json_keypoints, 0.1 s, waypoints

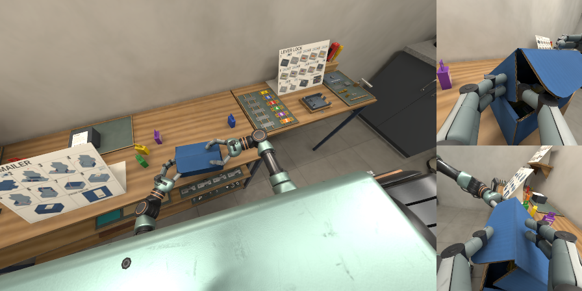R 431 -65 162, 5 96 -26, 96 3 27, 53, tips 0 -35 146, 12 34 146, -12 34 147. L 455 103 109, 81 -59 -7, -58 -81 5, 6, tips 0 11 146, 12 -12 147, -12 -13 147. Base. Camera 118 -18 770, 50 -13 -86, -26 -97 0
{"right": {"points": [425.7, -180.3, 193.5, 396.2, -65.6, 152.2, 466.2, -63.7, 171.6], "thumb": [0.0, -35.5, 145.5], "index": [11.5, 34.0, 146.4], "middle": [-11.5, 34.5, 146.5]}, "left": {"points": [357.9, 173.3, 117.6, 447.2, 92.5, 109.2, 462.4, 113.6, 108.1], "thumb": [0.0, 10.6, 146.0], "index": [11.5, -12.1, 146.6], "middle": [-11.5, -13.0, 146.6]}, "base": [0.0, 0.0, 0.000]}

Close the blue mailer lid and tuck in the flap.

{"right": {"points": [425.5, -180.2, 193.3, 396.3, -65.6, 152.1, 465.7, -63.6, 171.3], "thumb": [0.0, -34.6, 145.6], "index": [11.5, 33.5, 146.4], "middle": [-11.5, 33.5, 146.5]}, "left": {"points": [350.0, 174.2, 119.6, 435.4, 87.8, 111.9, 458.8, 120.5, 110.0], "thumb": [0.0, 20.7, 144.9], "index": [11.5, -20.4, 146.5], "middle": [-11.5, -20.9, 146.6]}, "base": [-0.4, 0.9, 0.000]}
